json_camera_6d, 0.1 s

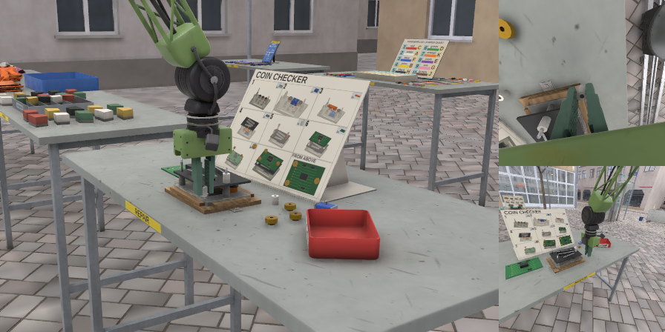R -94 60 1214, -1 97 24, -85 12 -51, 15. Base. Camera 1245, 0 -97 -24
{"arm": {"position": [-0.094, 0.060, 1.214], "rotation": [0.529, 0.208, -0.823, -0.849, 0.122, -0.515], "gripper": 0.015}, "base": [0.000, 0.000, 0.000]}

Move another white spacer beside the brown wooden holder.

{"arm": {"position": [-0.090, 0.094, 1.210], "rotation": [0.529, 0.205, -0.824, -0.849, 0.121, -0.515], "gripper": 0.008}, "base": [0.000, 0.000, 0.000]}
